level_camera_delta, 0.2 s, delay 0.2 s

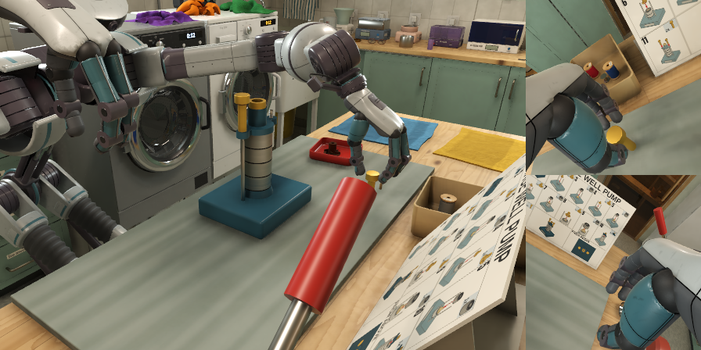R -201 174 484, 1 100 0, 81 -1 -58, 49, tips 21 23 153, 34 92 154, 9 93 155. L 238 384 822, 0 100 0, -87 0 49, 32, tips 22 -32 153, 34 -84 154, 9 -84 154. Camera 1374, 1 44 90, 100 -1 0

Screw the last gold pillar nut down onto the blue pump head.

R500500500500500500501t500500500i500500500m500500500 L500503500500500500491t500496499i499503499m500503499
